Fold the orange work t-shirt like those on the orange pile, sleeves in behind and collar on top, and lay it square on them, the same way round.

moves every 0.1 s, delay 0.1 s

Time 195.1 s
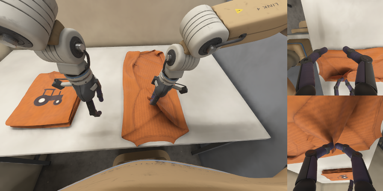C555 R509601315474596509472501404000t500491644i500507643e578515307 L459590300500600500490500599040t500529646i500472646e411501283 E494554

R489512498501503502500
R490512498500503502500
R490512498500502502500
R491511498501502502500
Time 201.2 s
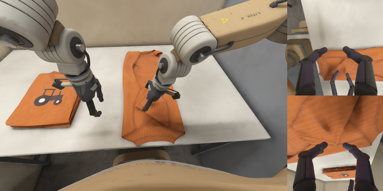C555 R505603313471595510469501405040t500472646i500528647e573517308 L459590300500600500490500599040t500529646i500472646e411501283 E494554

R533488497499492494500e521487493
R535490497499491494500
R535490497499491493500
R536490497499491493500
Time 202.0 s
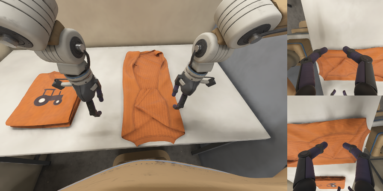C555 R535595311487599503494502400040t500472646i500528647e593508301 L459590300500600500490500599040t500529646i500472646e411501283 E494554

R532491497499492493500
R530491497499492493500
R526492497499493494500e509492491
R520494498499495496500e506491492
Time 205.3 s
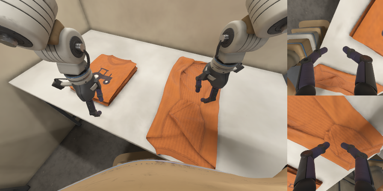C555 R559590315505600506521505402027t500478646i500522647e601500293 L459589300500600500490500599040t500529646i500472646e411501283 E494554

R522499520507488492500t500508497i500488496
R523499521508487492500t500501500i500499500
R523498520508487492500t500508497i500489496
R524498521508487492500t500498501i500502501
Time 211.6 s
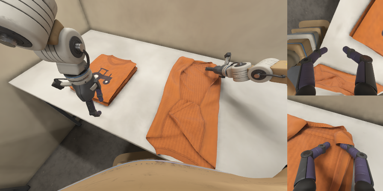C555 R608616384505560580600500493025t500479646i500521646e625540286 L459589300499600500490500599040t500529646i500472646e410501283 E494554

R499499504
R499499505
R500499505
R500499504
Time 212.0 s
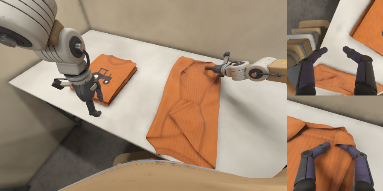C555 R608617386505560580600500494025t500479646i500521646e623541287 L459589300499600500490500599040t500529646i500472646e410501283 E494554

R499499503
hold
hold
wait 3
R500497502t500502500i500499500
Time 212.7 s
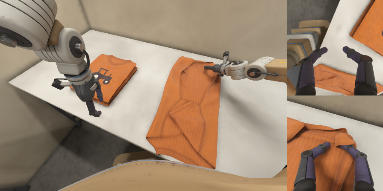C555 R608617388505560580600500493025t500479646i500521646e622542289 L459589300499600500490500599040t500529646i500472646e410501283 E494554

R500497504500499500500t500504500i500496500
R499498503t500504500
Rt500504500i500496500
Rt500504500i500496500
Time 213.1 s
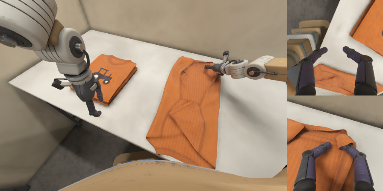C555 R609617389505560580600500494019t500482646i500518646e622542289 L459589300499600500490500599040t500529646i500472646e410501283 E494554

Rt500504500i500496500
Rt500504500i500496500
Rt500504500i500496500
Rt500504500i500496500
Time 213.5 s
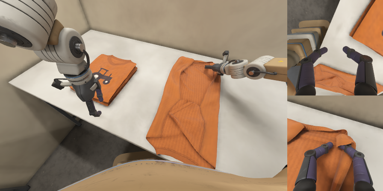C555 R608617389505560580600500494010t500487646i500514646e622542289 L459589300499600500490500599040t500529646i500472646e410501283 E494554

Rt500504500i500496500
Rt500504500i500496500
Rt500504500i500496500
Rt500504500i500496500
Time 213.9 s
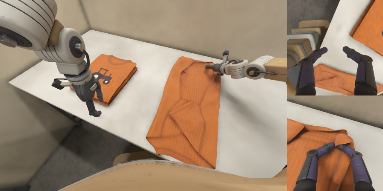C555 R608617389505560580600500494001t500492646i500509646e622542289 L459589300499600500490500599040t500529646i500472646e410501283 E494554

Rt500505500i500495500
Rt500505500i500494500
Rt500506499i500493499
Rt500503499i500495499
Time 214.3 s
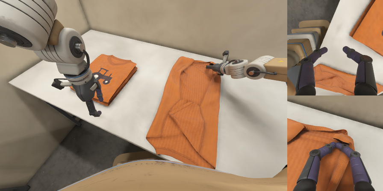C555 R608617389505560580600500494000t500495647i500508648e622542289 L459589300499600500490500599040t500529646i500472646e410501283 E494554

Rt500516492i500477488
Rt500528482i500460472
Rt500536473i500451457
Rt500534474
hold
R499497499
R499497500
R499495501
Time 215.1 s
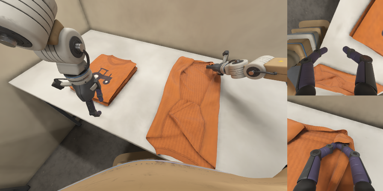C555 R608617389505560580600500494000t500498645i500507648e622542289 L459589300499600500490500599040t500529646i500472646e410501283 E494554

R499494502
R499492504
R498491505
R498490505
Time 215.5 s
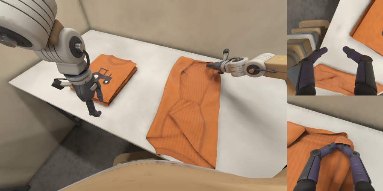C555 R608616391504560580600500494000t500498645i500507648e621541290 L459589300499600500490500599040t500529646i500472646e410501283 E494554

R498490504500501500500
R499491504
R499491505
R498491506
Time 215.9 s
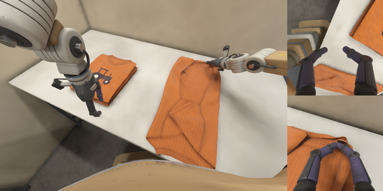C555 R608612394505560580600500493000t500498645i500507648e620540291 L459589300499600500490500599040t500529646i500472646e410501283 E494554

R497492505
R498493506501499499500
R498495507
R498497507502498500500
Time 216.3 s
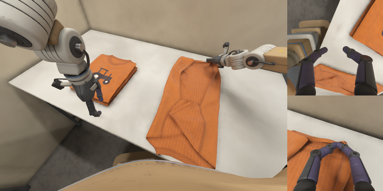C555 R608610397505560580600500494000t500498645i500507648e618539293 L459589300499600500490500599040t500529646i500472646e410501283 E494554

R498498507502498500500
R498499508502498500500
R497499508503498500500
R497499507503498500500
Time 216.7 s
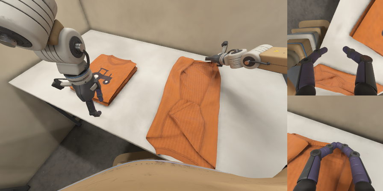C555 R607610400503558581600500497000t500498645i500507648e616541295 L459589300499600500490500599040t500529646i500472646e410501283 E494554

R498499507502498500500
R499500507
R499501506
R499503504501500499500
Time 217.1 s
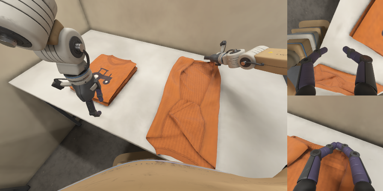C555 R606611404500556583600500499000t500498645i500507648e613543296 L459589300499600500490500599040t500529646i500472646e410501283 E494554

R499504504
R500504504
R500503503
R499501502t500496501i500497499
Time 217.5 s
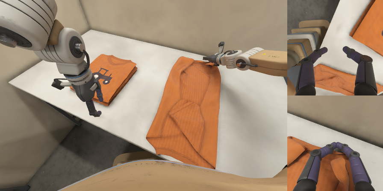C555 R606613407501555583600499499000t500498645i500507648e610546298 L459589300499600500490500599040t500529646i500472646e410501283 E494554

R499500500t500496500i500498499
R499500499t500496500i500499499
Rt500505496i500489494
Rt500508496i500487493
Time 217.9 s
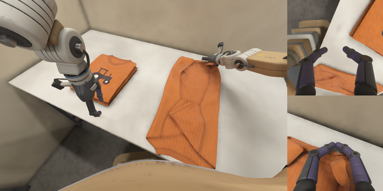C555 R607614407501555583600499499000t500493646i500507648e609547299 L459589300499600500490500599040t500529646i500472646e410501283 E494554

Rt500511495i500483491
Rt500504498i500493497
Rt500502499i500496498
Rt500501499
R499497498
hold
Ri500496498
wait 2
R499494496t500502499
R499490494t500497499i500501499
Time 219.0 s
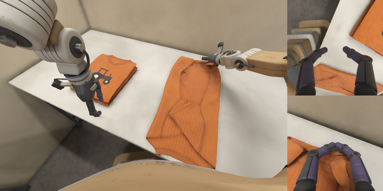C555 R606614407501555583600499499000t500493645i500507647e609547299 L459589300499600500490500599040t500529646i500472646e410501283 E494554

R500487492t500489500i500510500
R500485491500500501500t500486501i500514501
R500484488t500489501
R500484485t500493500i500509500
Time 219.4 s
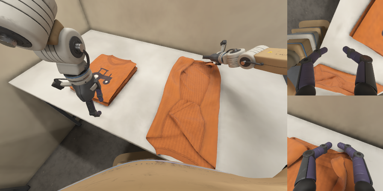C555 R607609404500555584600500499018t500482646i500516647e613543297 L459589300499600500490500599040t500529646i500472646e410501283 E494554

R500486482499500500500t500494500i500507500
R500488481t500496500
R501491478498501500500i500502500
R501494477498502500500t500500501
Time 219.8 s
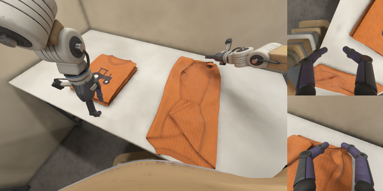C555 R607604397501556583600500499032t500475646i500524647e620538291 L459589300499600500490500599040t500529646i500472646e410501283 E494554

R501495476498502500500t500501500
R501496476t500501500
R501496476498501500500t500501500i500499500e510495488
R501497478498502500500e508495490
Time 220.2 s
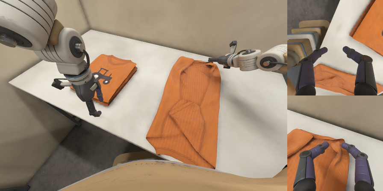C555 R608603387503558582600500497032t500476646i500524647e626536285 L459589300499600500490500599040t500529646i500472646e410501283 E494554

R500497480e507496491
R500497482499501500500
R500497486499501500500
R500497490499501500500
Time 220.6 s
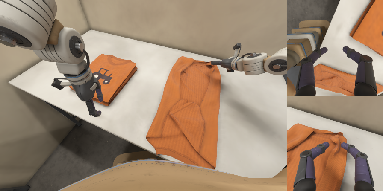C555 R609603379504560580600500494030t500476646i500523647e630534279 L459589300500600500490500599040t500529646i500472646e410501283 E494554

R499497494
hold
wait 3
R499499499
hold
